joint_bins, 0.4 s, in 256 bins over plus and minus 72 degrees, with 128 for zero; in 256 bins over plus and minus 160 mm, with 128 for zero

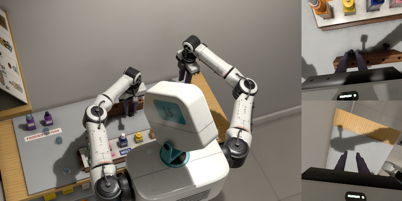R joints 87 39 -77 70 -96 100 111, 569 -289 159, 0 0 -100, -99 -16 0, 36. L joints 89 -4 -104 48 -82 80 -128, 557 -19 59, 0 0 -100, 0 100 0, 30. Torso joints 353. Base. Camera -544 404 1728, 54 -26 -80, -35 -94 7

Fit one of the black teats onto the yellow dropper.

128 128 128 128 128 128 128 71 123 126 126 124 126 124 126 15 128 128 128 128
